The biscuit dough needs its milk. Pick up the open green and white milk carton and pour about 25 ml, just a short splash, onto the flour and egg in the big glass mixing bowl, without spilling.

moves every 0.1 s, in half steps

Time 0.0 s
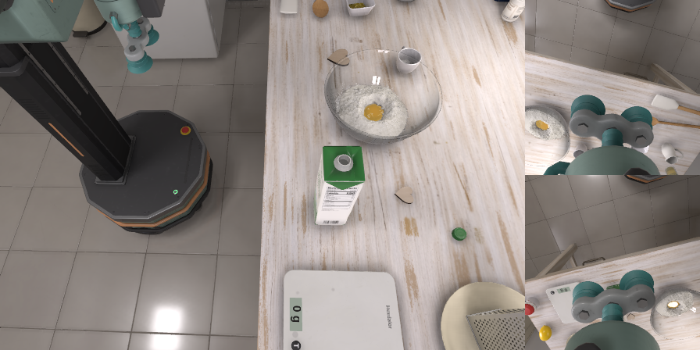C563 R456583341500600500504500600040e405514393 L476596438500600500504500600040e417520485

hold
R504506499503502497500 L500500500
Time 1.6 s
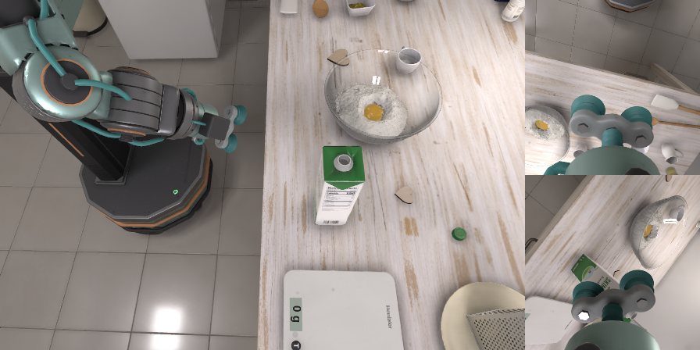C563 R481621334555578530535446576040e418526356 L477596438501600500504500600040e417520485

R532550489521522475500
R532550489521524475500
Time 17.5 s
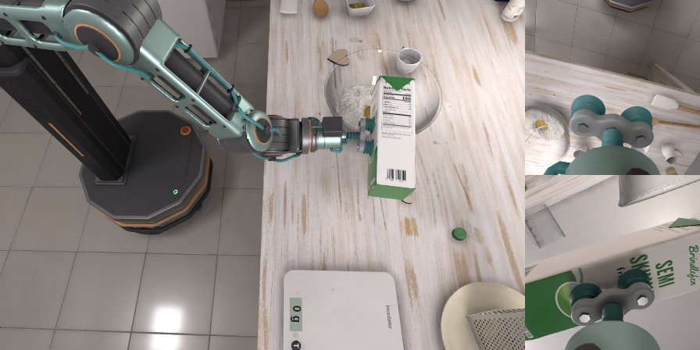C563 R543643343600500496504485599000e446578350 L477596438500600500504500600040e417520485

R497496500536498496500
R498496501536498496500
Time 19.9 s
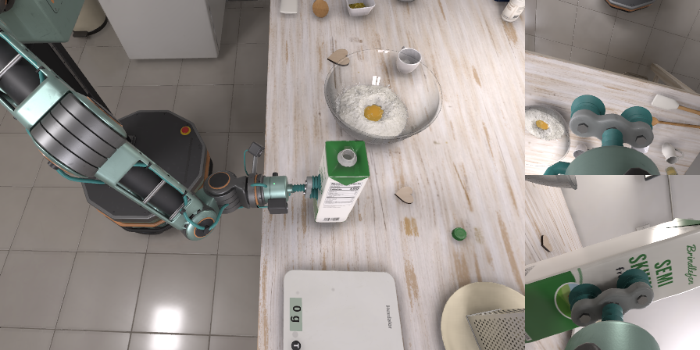C563 R517656323599489497489401500000e429601321 L477596437500600500504500600040e417520485

R498514501
R500510503
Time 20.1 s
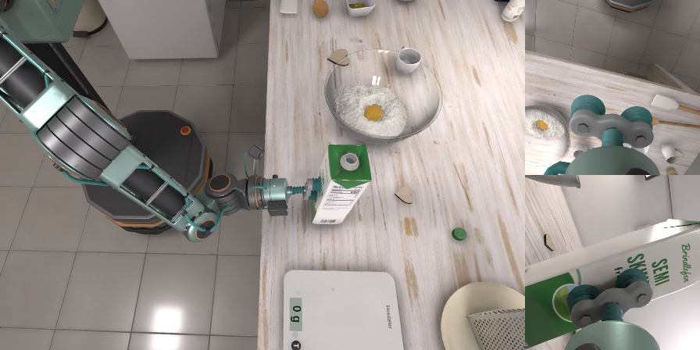C563 R517659323599488497488401500000e430603321 L477596437500600500504500600040e417520485

R500508503
R501508502
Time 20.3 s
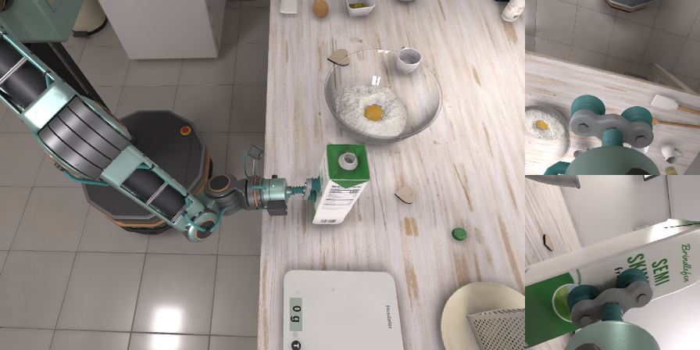C563 R517659323599487496487401501000e430605322 L476596438501600500504500600040e417520485

hold
hold
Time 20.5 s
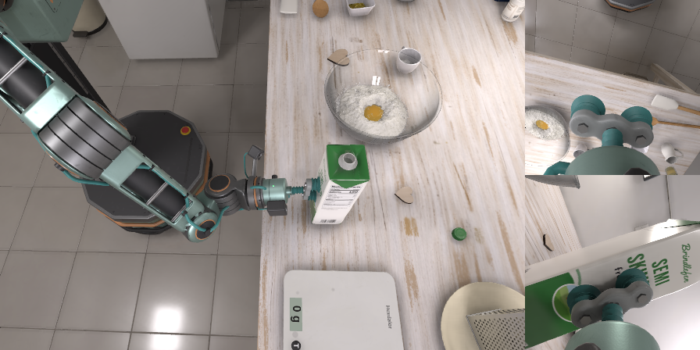C563 R517659323599487496487401500000e430604322 L476596438501600500504500600040e417520485

hold
hold
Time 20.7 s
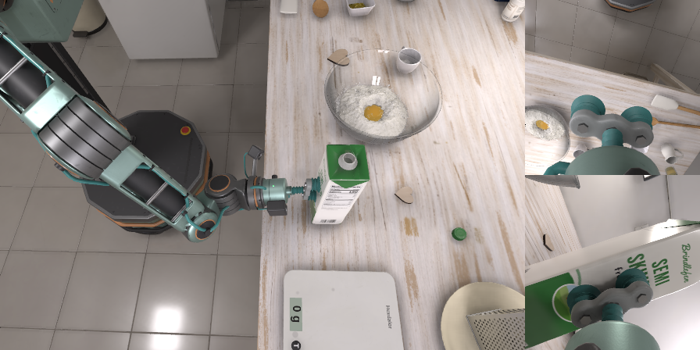C563 R517659323599487496487401500000e430605322 L476596438501600500504500600040e417520485

hold
hold
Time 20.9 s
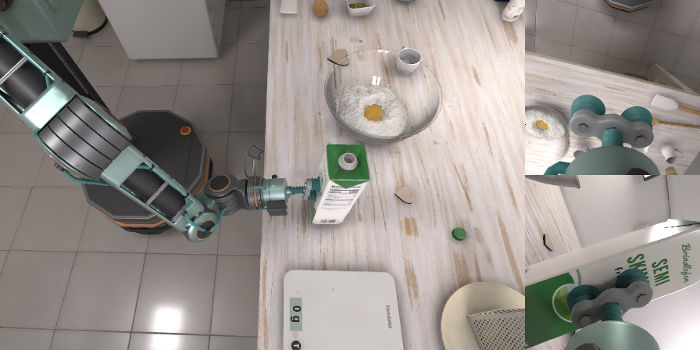C563 R517659323599487496487401500000e430604322 L476596438501600500504500600040e417520485

hold
hold
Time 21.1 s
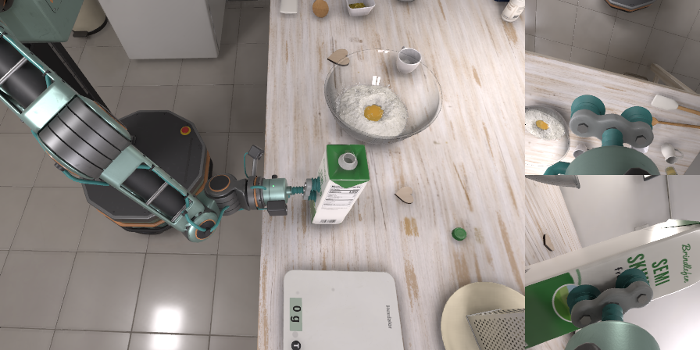C563 R517659323599487496487401500000e430604322 L476596438501600500504500600040e417520485

hold
hold
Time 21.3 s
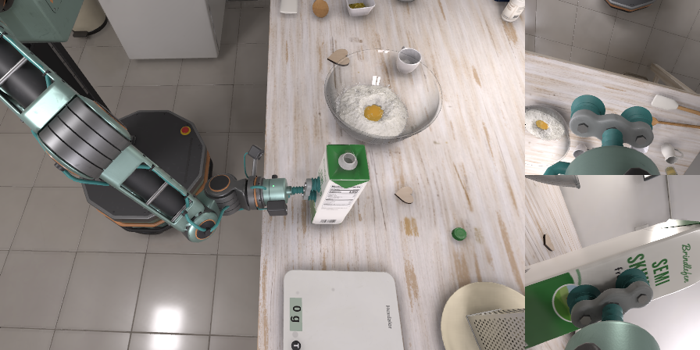C563 R517659323599487496487401500000e430604322 L476596438501600500504500600040e417520485

hold
hold
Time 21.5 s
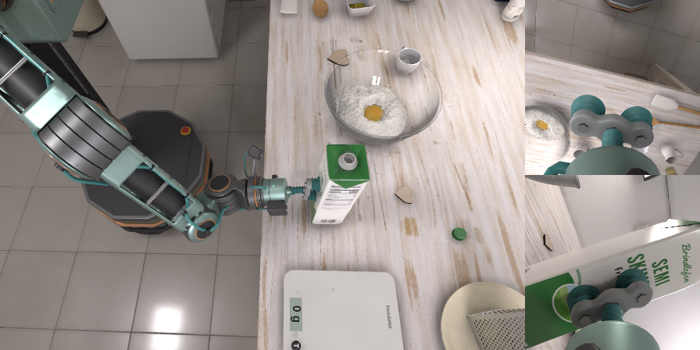C563 R517659323599487496487401500000e430604322 L476596438501600500504500600040e417520485

hold
R497508503499500496500
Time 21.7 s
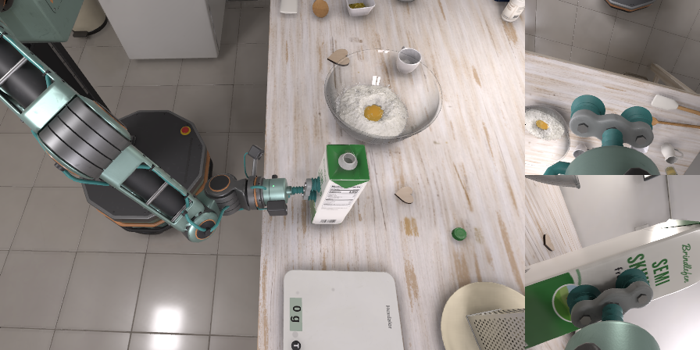C563 R517659323599487496487401500000e430604322 L476596438501600500504500600040e417520485

R491506502500500490500
R490502503500498487500
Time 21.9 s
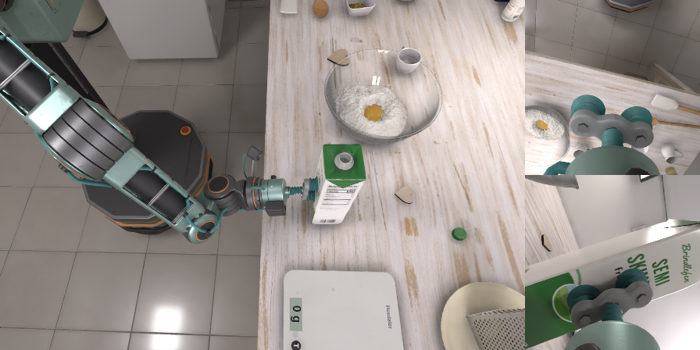C563 R516659324599483496483401501000e430607322 L476596438501600500504500600040e417520485

R491500502498498488500e493530501
R493496501499500493500e492518496
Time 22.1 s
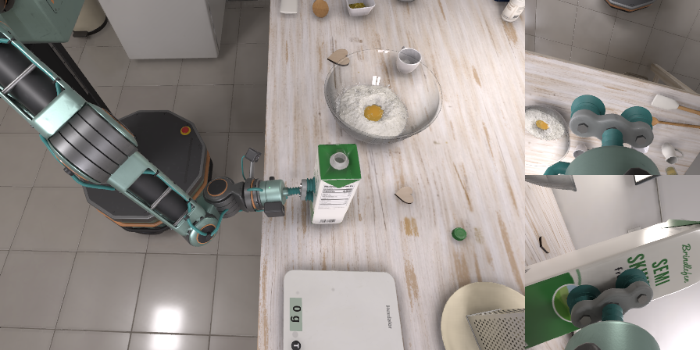C563 R515660324598480497480402501000e429610322 L477596437500600500504500600040e417520485

Re495508497
hold
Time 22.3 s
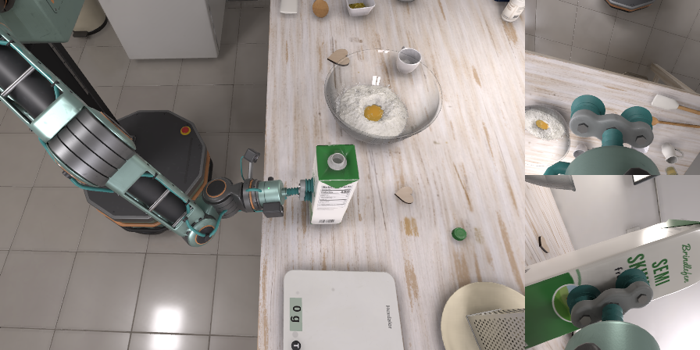C563 R515660324598480497480402500000e429610322 L477596437500600500504500600040e417520485

R500496503499500496500
hold
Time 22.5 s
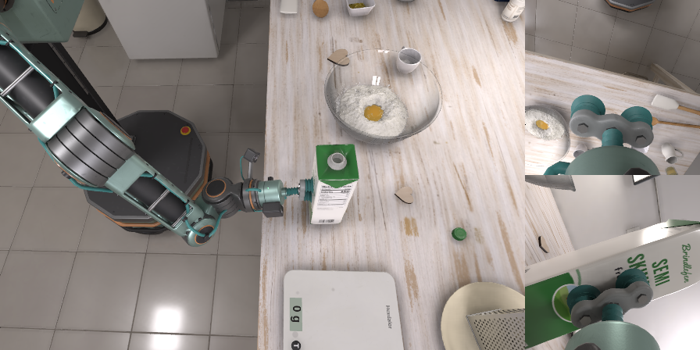C563 R514660324598480497480402501000e429611322 L477596437500600500504500600040e417520485

hold
R500496500499500496500
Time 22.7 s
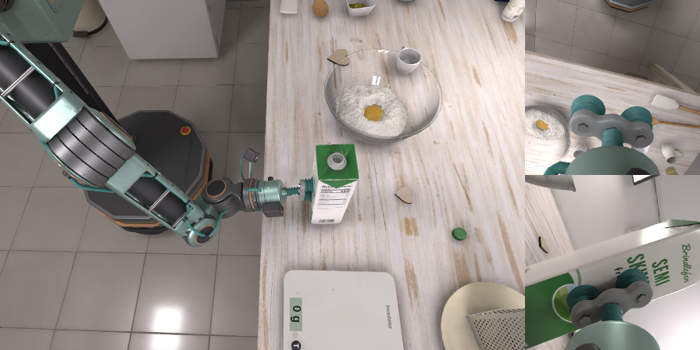C563 R515660324598480497480402501000e429611322 L477596437500600500504500600040e417520485

hold
R498498501499500498530
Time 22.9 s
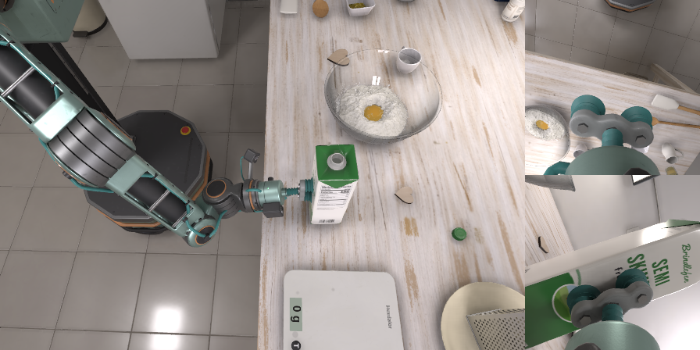C563 R514660324598479497479402500000e429611322 L477596437500600500504500600040e417520485

hold
hold
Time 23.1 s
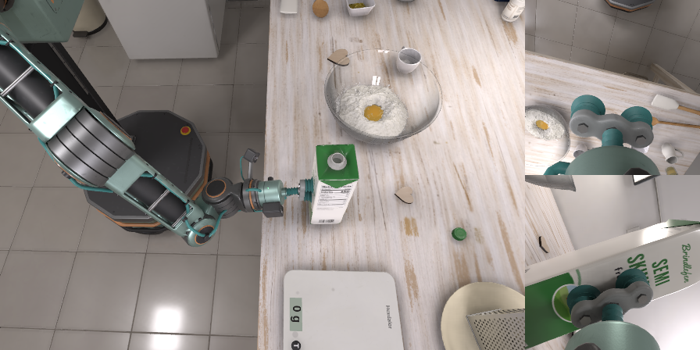C563 R514660324598480497480402501040e428610322 L477596437500600500504500600040e417520485

hold
hold
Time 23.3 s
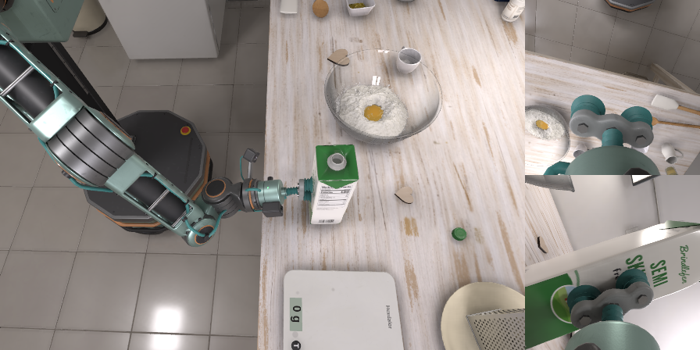C563 R514659324598479497479402501040e428611322 L476596438501600500504500600040e417520485

R493500501
R480500501e487502487
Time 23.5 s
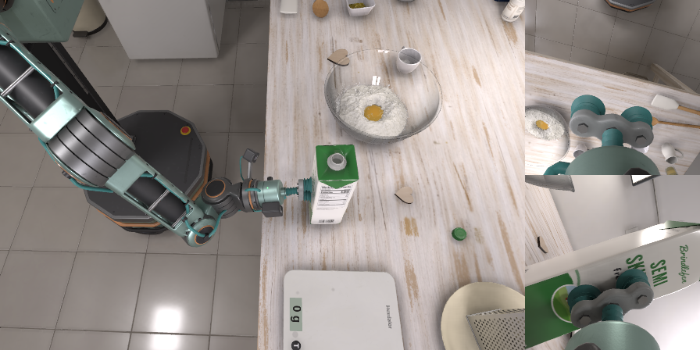C563 R514660324598479497479402501040e428611322 L477596438500600500504500600040e417520485

R460498502e464504465
R442492502e438508444
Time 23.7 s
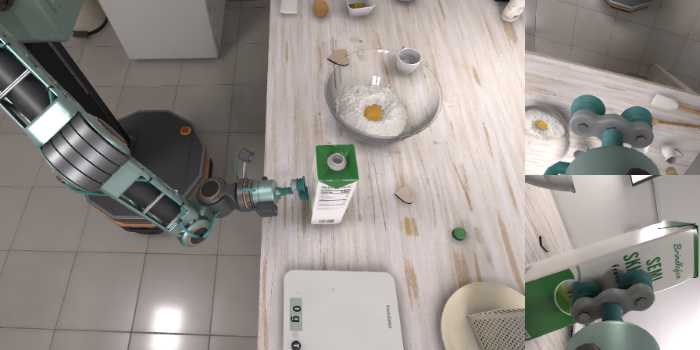C563 R510660324598479497479402501040e425611318 L477596438500600500504500600040e417520485

R426480502502500499500e418504433
R419472502e408500433
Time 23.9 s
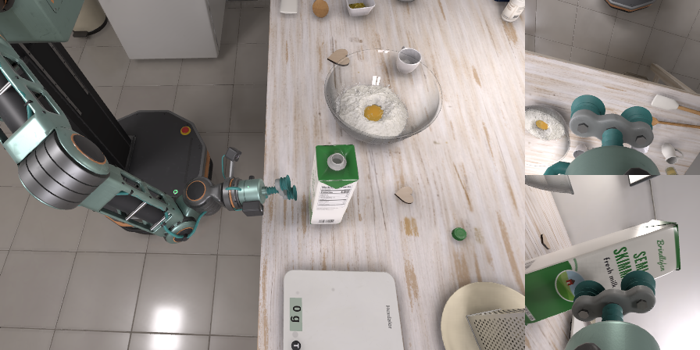C563 R503658324598480496480402500040e417612311 L477596438500600500504500600040e417520485

R424466503499500498500e414496444
R436466504e423492454
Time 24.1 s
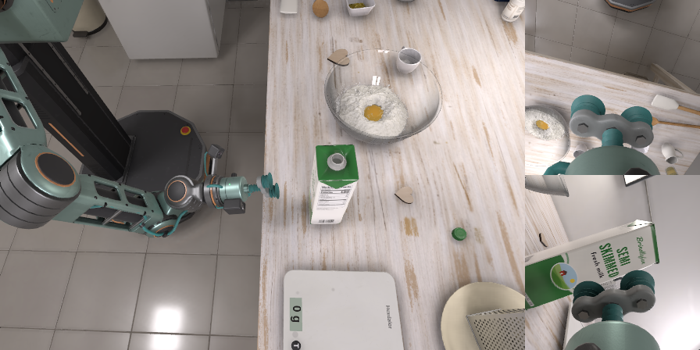C563 R494654324598479496479402501040e408611305 L476596437500600500504500600040e417519485

R453472503e440496469
R470478501e457496479
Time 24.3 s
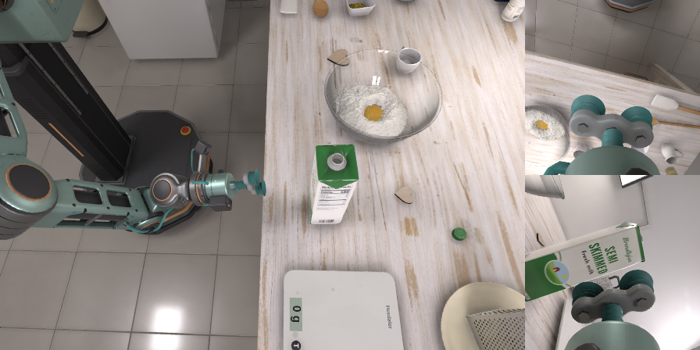C563 R490652325598479496479402501040e401611301 L476596438500600500504500600040e417520485

R486488501e475498489
R496494501
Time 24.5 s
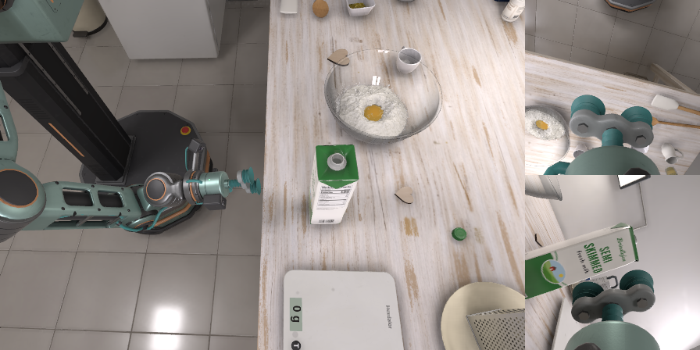C563 R487650325598479496479402501040e398610300 L476596438500600500504500600040e417520485

hold
R498500501
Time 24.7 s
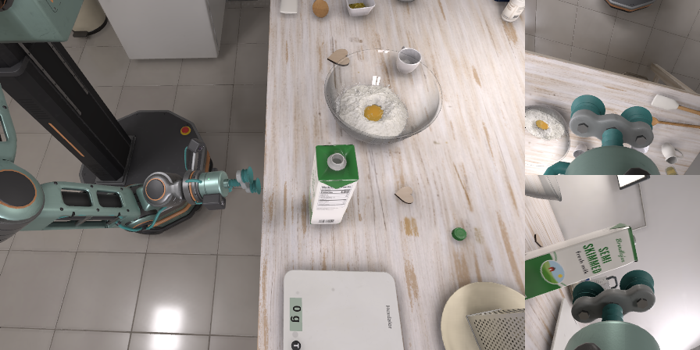C563 R487649325598479497479402501040e398610299 L477596438500600500504500600040e417519485

hold
hold
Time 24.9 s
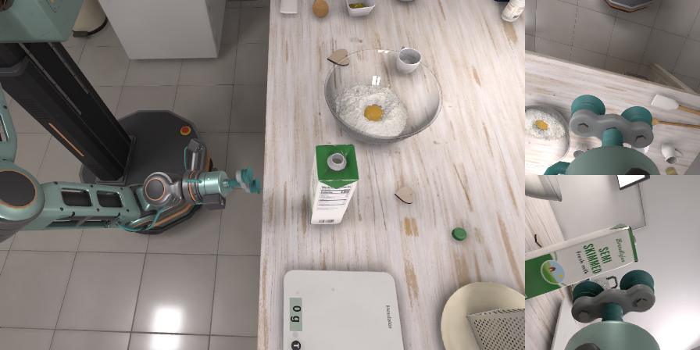C563 R487650325598479497479402501040e398610299 L477596438500600500504500600040e417519485

hold
hold
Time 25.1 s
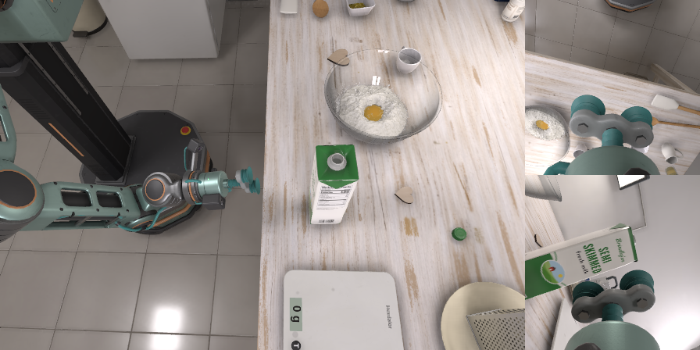C563 R487650325598479497479402501040e398610299 L476596438500600500504500600040e417519485

hold
hold
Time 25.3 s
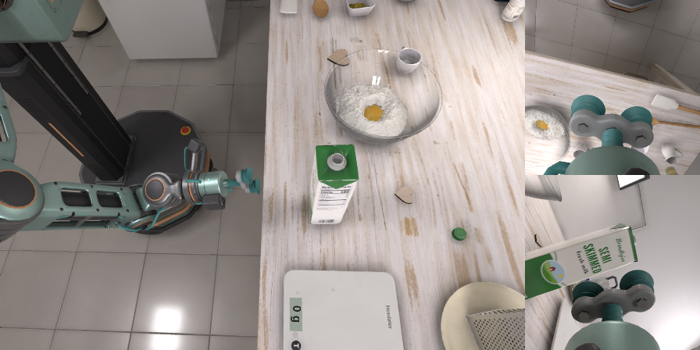C563 R487650325598479497479402501040e398610299 L477596438500600500504500600040e417519485

hold
hold
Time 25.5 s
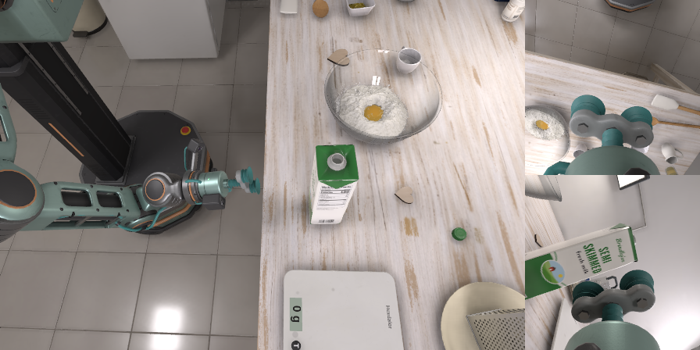C563 R487650325598479497479402501040e398610299 L477596438500600500504500600040e417519485

hold
hold
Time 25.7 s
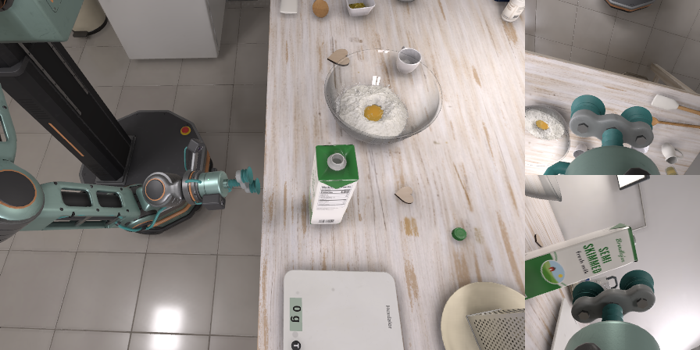C563 R487650325598479497479402501040e398610299 L477596438500600500504500600040e417519485

hold
hold
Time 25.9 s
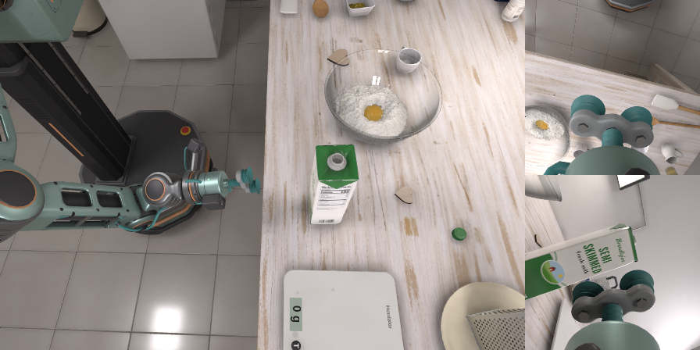C563 R487650325598479497479402501040e398610299 L477596438500600500504500600040e417519485

done
